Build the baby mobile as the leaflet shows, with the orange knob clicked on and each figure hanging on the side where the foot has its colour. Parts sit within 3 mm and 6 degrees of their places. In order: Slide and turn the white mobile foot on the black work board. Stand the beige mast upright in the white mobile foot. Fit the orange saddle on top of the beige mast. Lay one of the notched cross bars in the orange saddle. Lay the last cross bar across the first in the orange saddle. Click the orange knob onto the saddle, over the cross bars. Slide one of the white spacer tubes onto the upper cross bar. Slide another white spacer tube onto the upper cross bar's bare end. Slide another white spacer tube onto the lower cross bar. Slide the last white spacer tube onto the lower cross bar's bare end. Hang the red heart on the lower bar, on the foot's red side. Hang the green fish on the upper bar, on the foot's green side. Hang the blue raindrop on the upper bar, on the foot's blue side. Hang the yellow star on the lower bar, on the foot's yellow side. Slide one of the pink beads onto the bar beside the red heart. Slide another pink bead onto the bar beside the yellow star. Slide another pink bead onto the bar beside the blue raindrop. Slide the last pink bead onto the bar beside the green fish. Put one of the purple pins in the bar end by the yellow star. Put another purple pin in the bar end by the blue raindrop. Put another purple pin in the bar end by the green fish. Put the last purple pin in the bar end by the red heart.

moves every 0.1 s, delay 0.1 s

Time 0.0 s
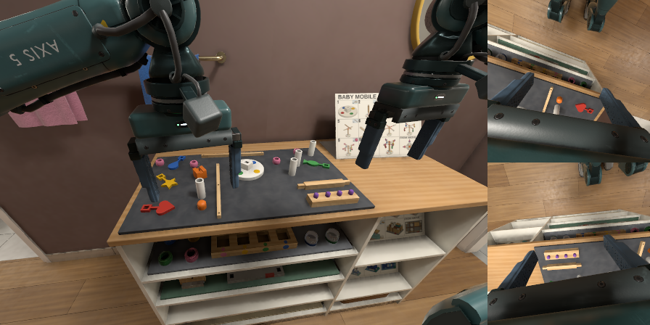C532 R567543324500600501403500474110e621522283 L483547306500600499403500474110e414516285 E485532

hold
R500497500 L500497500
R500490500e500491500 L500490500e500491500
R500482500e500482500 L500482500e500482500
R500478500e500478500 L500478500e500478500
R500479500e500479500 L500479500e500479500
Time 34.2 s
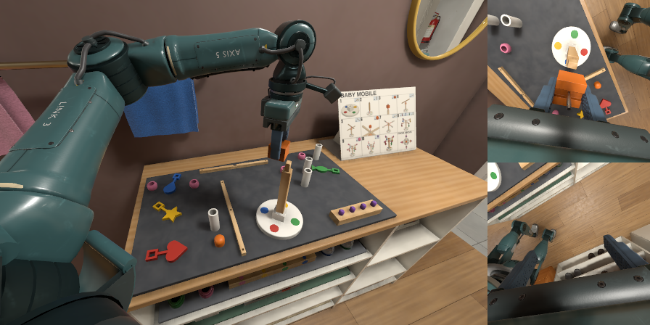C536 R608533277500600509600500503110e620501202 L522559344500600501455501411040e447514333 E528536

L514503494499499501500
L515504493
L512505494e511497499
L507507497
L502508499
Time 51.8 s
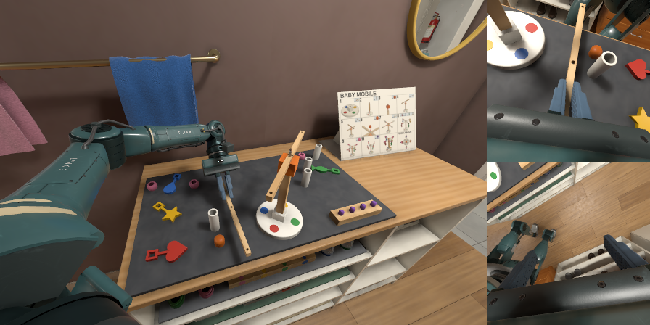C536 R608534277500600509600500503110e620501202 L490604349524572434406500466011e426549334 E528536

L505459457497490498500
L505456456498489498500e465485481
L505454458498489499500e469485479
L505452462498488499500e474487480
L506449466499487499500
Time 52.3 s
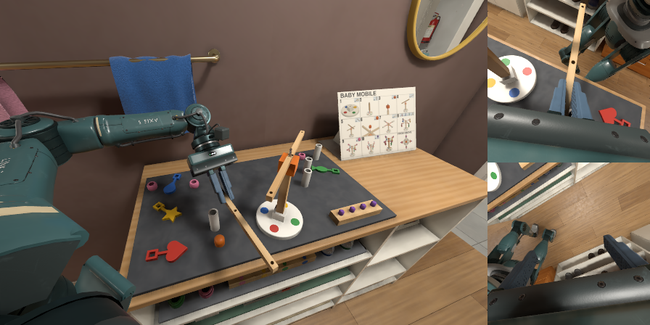C536 R608534277500600509600500503110e620501202 L492580326538569438415500448011e407541324 E528536

L507448471499486500500
L510452481500486500500
L512457492500486500500
L515465503500486500500
L518472513501487501500
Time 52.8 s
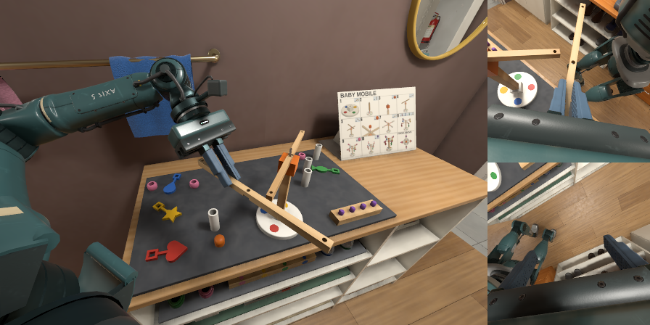C536 R608534277500600509600500503110e620501202 L497555315552570451432500427011e399536317 E528536

L522480523501488501500
L526487531501488501500e519488514
L530496538501488501500e524488516
L532503541501489501500e526493517
L527507536501492500500e523496514
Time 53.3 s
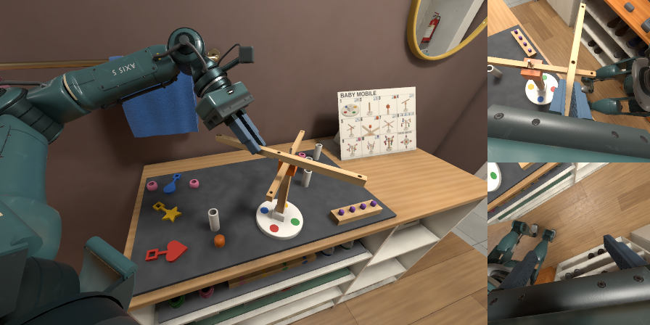C536 R608533277500600509600500503110e620501202 L511547331560572465450500413011e408530324 E528536

L519507526501495500500
L509504514501497500500
hold
hold
L500500500
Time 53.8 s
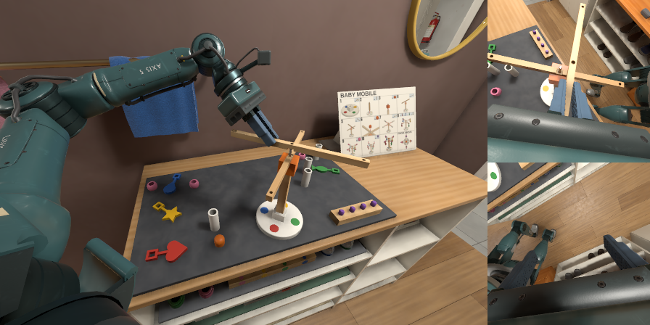C536 R608533277500600509600500503110e620501202 L518549340562572470456500410011e416529328 E528536

L501500501
L503503508
L504506514499500500500
L503509512
L502510505
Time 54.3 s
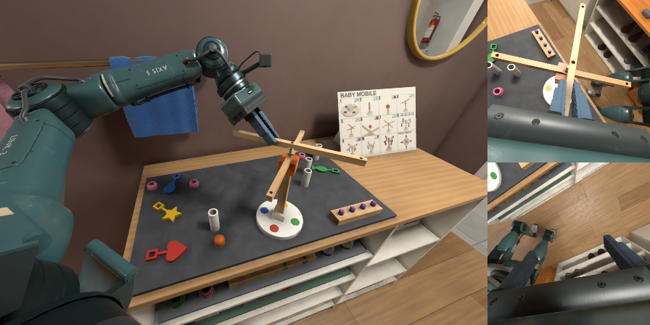C536 R608534277500600509600500503110e620501202 L519551344562572469456499410011e418529329 E528536

L500507501500500500500
hold
hold
hold
L500504500
L500510500
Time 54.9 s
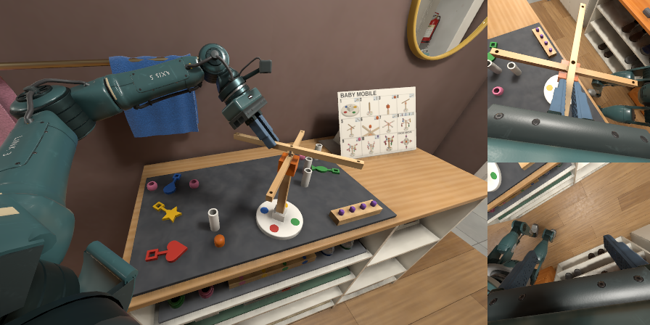C536 R608534277500600509600500503110e620501202 L519553345562572469456499410011e419530330 E528536

L500513500
L500511500
L500506500
L500502500
hold
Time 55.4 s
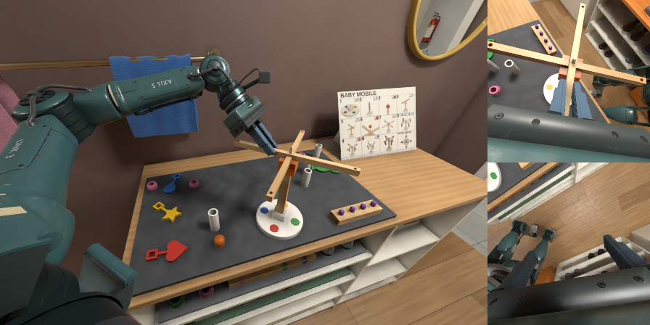C536 R608534277500600509600500503110e620501202 L519558345563571469456499410011e418532330 E528536

hold
L500501500500500501517
hold
hold
hold
hold
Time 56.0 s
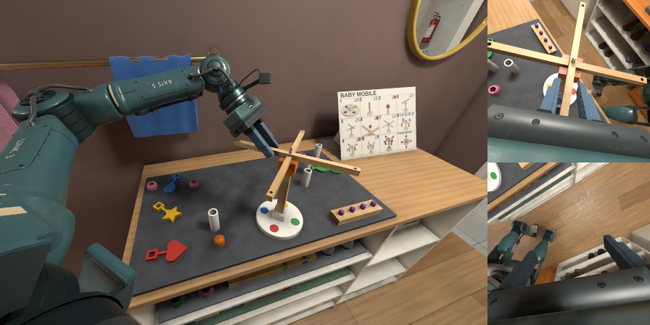C536 R608534277500600509600500503110e620501202 L519559345562572469456499410028e418532330 E528536

L500500500
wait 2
L493492503
L485484506500501500500
L481481504501503501500
L480484497501507502500
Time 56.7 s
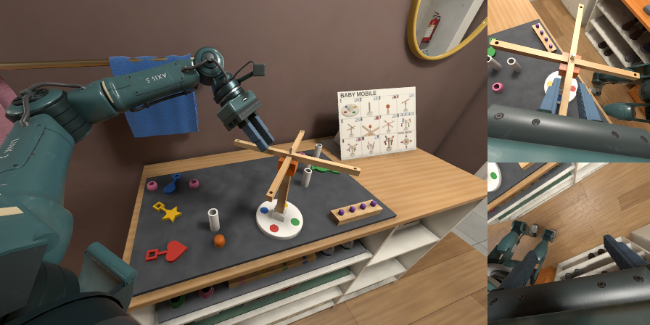C536 R608534277500600509600500503110e620501202 L515554346562572468455499411028e417531329 E528536

L475486488502513504500
L470487480504518506518
L464488474506522508500e493490494
L461491471508524510500
L466499473510523510500
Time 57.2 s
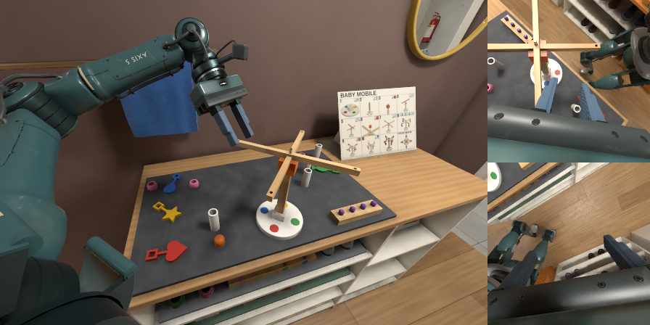C536 R608534277500600509600500503110e620501202 L499547337542581459430500428041e413528326 E528536

L473509478510520509500
L481521483511518508500
L486531485513517508500
L490543487513516507500
L493553489514517506500e497508499
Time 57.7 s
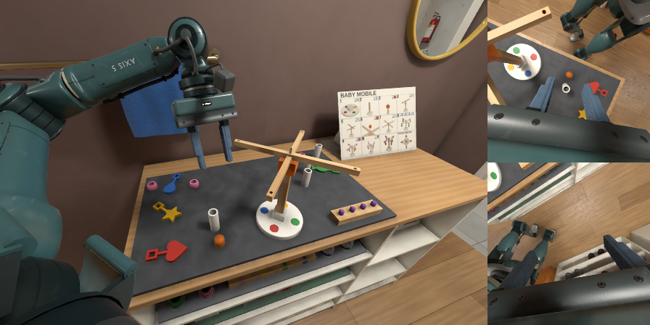C536 R608534277500600509600500503110e620501202 L487557326515594469410500457046e410528324 E528536

L496557492514517505500e498508500
L498558494514516504500
L499558495513515503500
L499553496512514501500
L500543496509512500500
